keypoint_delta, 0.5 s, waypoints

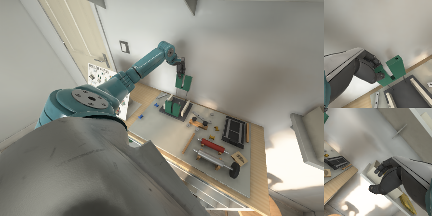R 509 320 -45, 21 88 42, 39 -47 79, 40, tips 15 19 124, 24 74 126, 6 74 125. L 126 378 641, 22 97 -8, -48 4 -87, 12, tips 14 -33 124, 24 -60 125, 7 -60 125. Base. Head 51 47. Camera 1502, 0 73 68, 100 0 0

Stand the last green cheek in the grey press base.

R500500500501498503498502496t500499500i500500500m500499500 L500510500506500511494501490t503475490i498513495m499511496 B500500500
